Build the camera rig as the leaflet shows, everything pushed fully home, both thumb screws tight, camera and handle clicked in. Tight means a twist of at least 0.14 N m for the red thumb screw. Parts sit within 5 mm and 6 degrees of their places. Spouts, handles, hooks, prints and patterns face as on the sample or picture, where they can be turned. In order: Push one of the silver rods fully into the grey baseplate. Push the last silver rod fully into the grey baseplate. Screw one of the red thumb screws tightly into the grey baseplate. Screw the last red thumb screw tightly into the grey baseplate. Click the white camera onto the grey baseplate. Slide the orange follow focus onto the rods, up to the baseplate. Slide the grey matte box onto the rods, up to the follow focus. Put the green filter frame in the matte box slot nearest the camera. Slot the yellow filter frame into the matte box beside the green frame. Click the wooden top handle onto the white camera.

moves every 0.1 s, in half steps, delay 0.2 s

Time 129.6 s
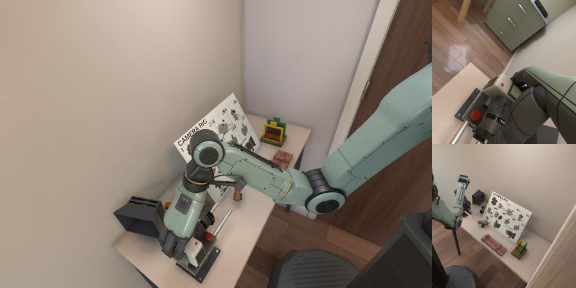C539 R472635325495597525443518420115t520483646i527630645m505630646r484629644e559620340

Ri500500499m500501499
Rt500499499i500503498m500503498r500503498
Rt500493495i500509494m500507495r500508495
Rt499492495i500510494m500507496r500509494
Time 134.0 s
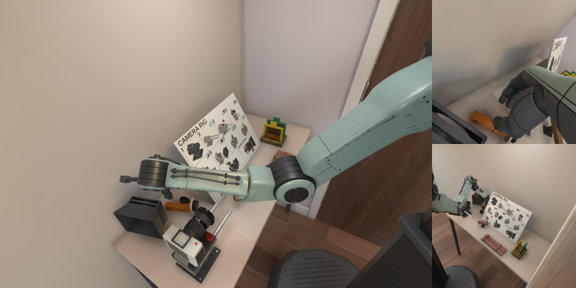C539 R446647370486599502518500598030t520532648i527580650m506581650r484582645e538605339

hold
hold
R502514499
R502530499
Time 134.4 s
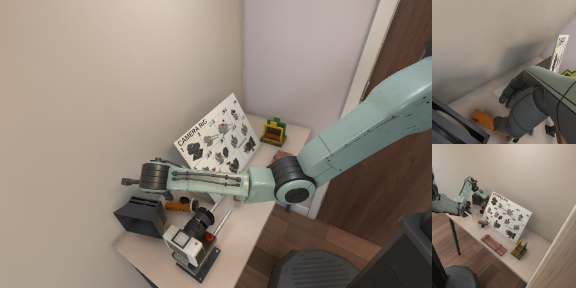C539 R446649370486599502518500598030t520532648i527580650m506581650r484582645e538605339

R500544500
R500554500
R502554499
R502550499
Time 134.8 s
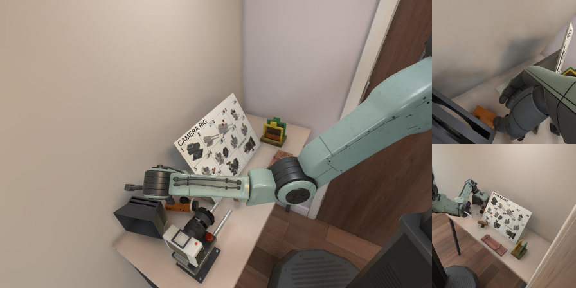C539 R446656370486599502518500598030t520532648i527580650m506581650r484582645e539606339

R500542500
R500534500500500500500
R500526500
R502520499
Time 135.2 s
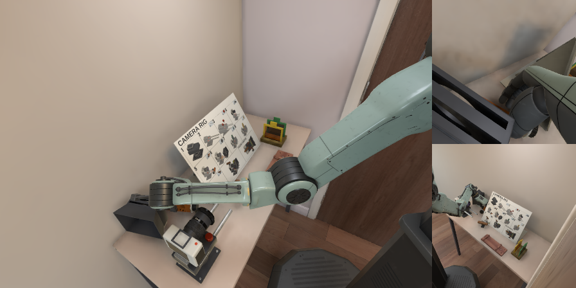C539 R446667370486599502517500598030t520532648i527580650m506581650r484582645e539606339

R500510500
hold
hold
Ri500499500m500499500r500498500
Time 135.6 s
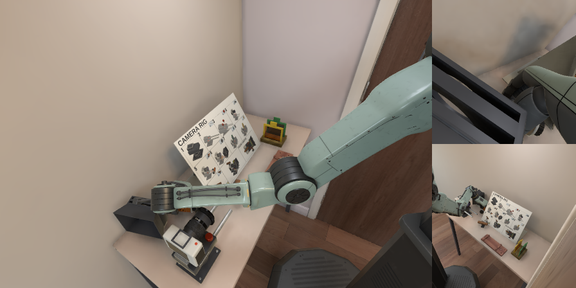C539 R446671370486599502517500598030t520532648i527580650m506581650r484582645e539606339

Rt500504500i500495500m500495500r500495500
Rt500507500i500492500m500492500r500492500
Rt500510500m500490500
Ri500495500m500495500r500495500
Rt500502499i500497499m500500499r500499500
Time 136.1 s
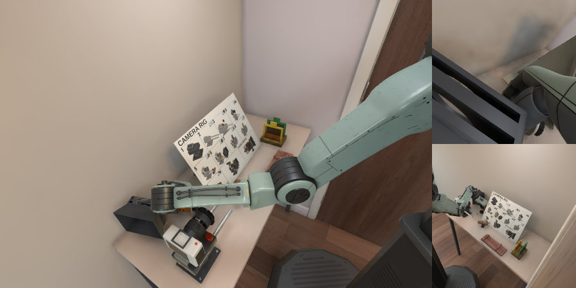C539 R446670370486599502517500598020t520536648i527575650m506575650r484576646e539606339

Rt501513496i500491497m500497498r500498499
Rt502523492i500486495m500494497r500496499
Rt502526490i500485494m500493497r500496499
Rt502527490i500484494m500492497
Rr500496499
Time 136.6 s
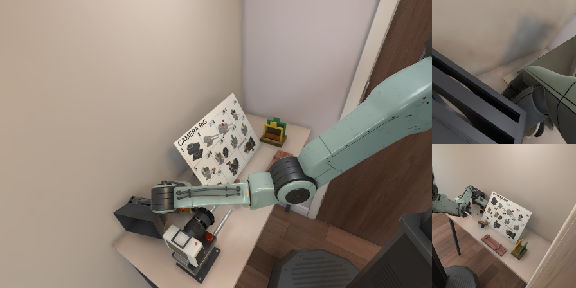C539 R446671370486599502517500598017t520537648i527573650m505573649r484574645e539606339

Rt501525491i499483494
Rm501494498
R500496500
R500482500
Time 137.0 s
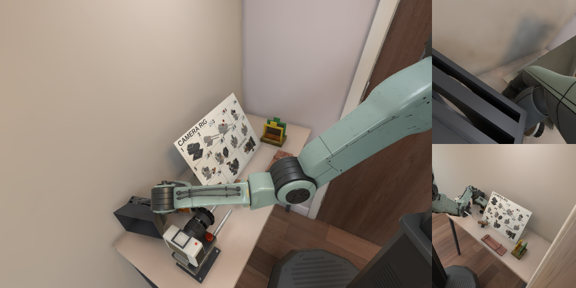C539 R446671370486599502517500598015t521538648i528574650m505572649r484573646e539606339

R502466499
R506458494
R510454486501502502500
R515444476503504503500
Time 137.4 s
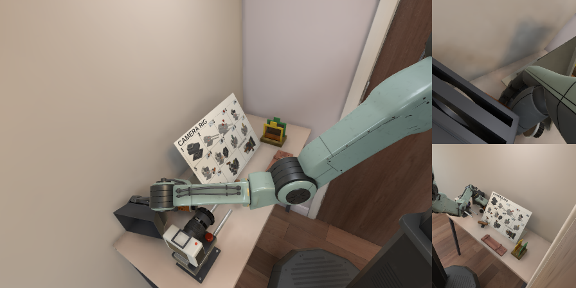C539 R447667370486599502517500598016t521538648i527574650m505572649r484573646e539606339

R517436471504504505500
R512438479
R502442495
R489444517499498496500t500526491r501495498
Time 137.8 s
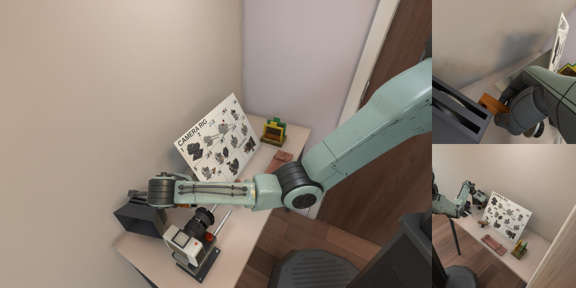C539 R449654365483598504520499598016t521538648i527574650m505572649r484573646e543609337

R480450533497496492500
R483458529
R491468516497498499500
R498482505
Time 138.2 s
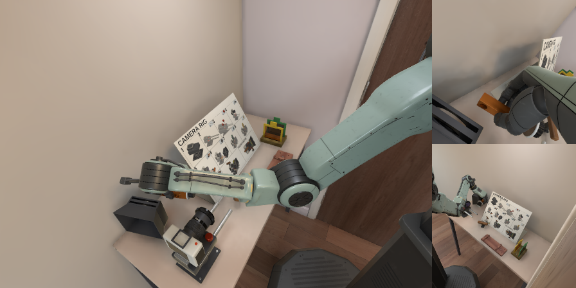C539 R448642368485599503518499598016t521538648i527574650m505572649r484573646e539606338

R501494502
hold
hold
R500496500
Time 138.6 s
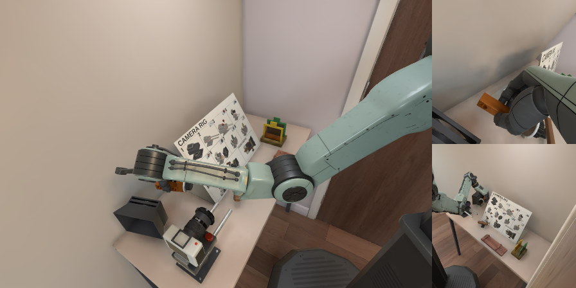C539 R447638370486599502517500598015t521538648i527574650m505572649r484573645e537604339

R500486500e497486499
R500472500e498470501
R502462499e500460500
R502454499e498456501
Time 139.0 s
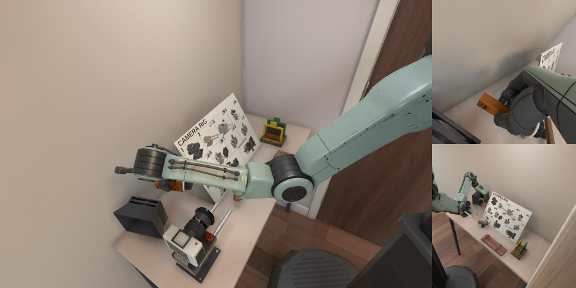C539 R446637370486599502517500598015t521538648i527574650m505572649r484573645e537603339

R502444499e496454499
R500450500e496456499
R500458500e498458501
R500462500t499526491e500458500
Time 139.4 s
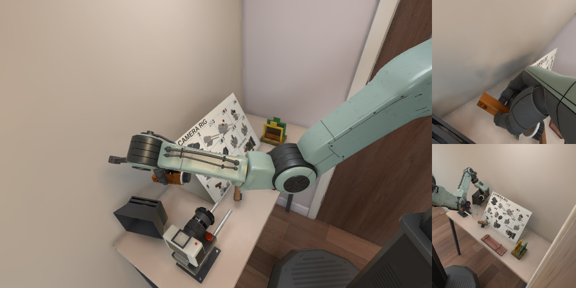C539 R447626370486599502517500598015t521538648i527574650m505572649r484573645e536593339

R500458500e498456501
R502456499e498458501
R502458499e500460500
R500458500e498458501
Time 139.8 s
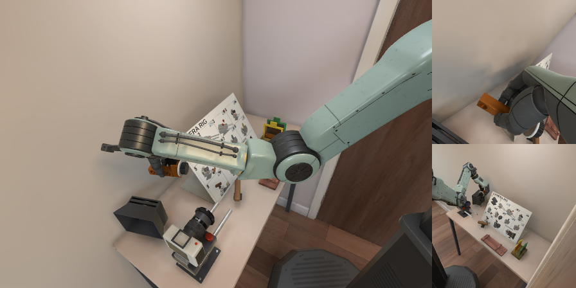C539 R446617370486599502517500598016t521538648i527574650m505572649r484573645e536584339

R500460500e498458501
R501460502e500458500
R503468501e502460499
R502478499e502470499
